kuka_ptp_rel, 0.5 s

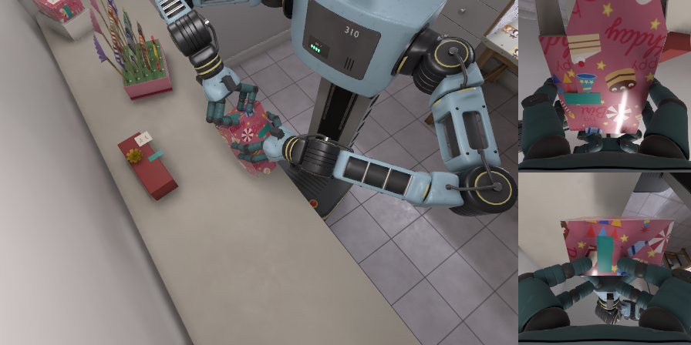R joints 84 51 -69 117 -72 77 66, 407 -59 1107, -1 54 -84, -100 -1 1, 27, tips 19 -21 108, 19 22 108, -19 22 109, -19 -22 109. L joints 71 52 -80 121 -71 38 53, 395 -29 1051, 0 -86 -50, 100 0 -1, 112, tips 20 60 131, 19 -68 130, -19 -67 130, -19 61 131. Torso joints 729. Base. Camera 683 261 1680, -31 -30 -90, -67 75 -2

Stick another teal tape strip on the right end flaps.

R: PTP_REL {A1 0.05, A2 -0.01, A3 -0.03, A4 0.10, A5 -0.16, A6 0.00, A7 0.19}
R: GRIP(9.7)
R: SET_thumb({thumb_x 0.0, thumb_y 9.9, thumb_z 0.6})
R: SET_index({index_x 0.0, index_y -9.9, index_z 0.2})
R: SET_middle({middle_x 0.0, middle_y -4.6, middle_z 0.5})
R: SET_ring({ring_x 0.0, ring_y 5.4, ring_z -0.2})
L: GRIP(96.5)
